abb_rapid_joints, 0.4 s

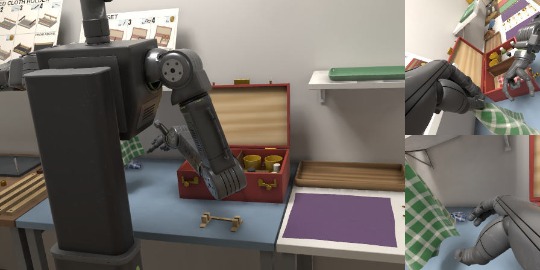R joints -5 21 -37 122 21 -37 57, 382 48 975, 2 84 -54, 100 4 9, 48, tips 13 9 104, 20 70 105, 5 70 105, -9 34 55, -18 32 50. L joints 67 75 -59 135 98 -51 -9, 389 148 1173, 9 -19 -98, -41 89 -21, 0, tips 12 -33 105, 21 -38 104, 5 -42 106, -9 -36 47, -18 -35 43. Torso joints 841. Base. Camera -985 -623 1468, 90 32 -29, 30 -95 -8
T_ROB_R: MoveAbsJ [-4.8,21.4,-37.2,122.0,21.3,-36.8,56.9], vmax, fine, tool0;
T_ROB_R: g_MoveTo 47.7;
T_ROB_R: Set_thumb [12.6,9.2,104.1];
T_ROB_R: Set_index [19.8,69.6,105.0];
T_ROB_R: Set_middle [5.4,69.5,105.3];
T_ROB_R: Set_ring [-8.6,34.2,55.5];
T_ROB_R: Set_little [-17.9,32.5,49.6];
T_ROB_L: MoveAbsJ [66.6,75.3,-58.7,135.3,98.4,-51.4,-8.5], vmax, fine, tool0;
T_ROB_L: g_MoveTo 0.0;
T_ROB_L: Set_thumb [11.9,-33.3,105.3];
T_ROB_L: Set_index [20.9,-37.7,103.8];
T_ROB_L: Set_middle [5.3,-41.7,106.2];
T_ROB_L: Set_ring [-8.6,-36.3,47.0];
T_ROB_L: Set_little [-18.3,-35.0,42.8];
Set_torso [840.7];
Set_base [0.0,0.0,0.0];

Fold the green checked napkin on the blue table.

T_ROB_R: MoveAbsJ [-5.0,9.9,-37.1,113.4,16.4,-36.1,60.0], vmax, fine, tool0;
T_ROB_R: g_MoveTo 48.0;
T_ROB_R: Set_thumb [12.7,9.0,104.1];
T_ROB_R: Set_index [19.8,69.8,105.0];
T_ROB_R: Set_ring [-8.6,34.2,55.7];
T_ROB_R: Set_little [-17.2,32.4,49.4];
T_ROB_L: Set_thumb [14.8,-57.7,93.8];
T_ROB_L: Set_index [16.6,-30.2,99.9];
T_ROB_L: Set_middle [3.7,-29.7,99.7];
T_ROB_L: Set_ring [-9.1,-35.8,46.5];
T_ROB_L: Set_little [-18.0,-35.0,42.8];
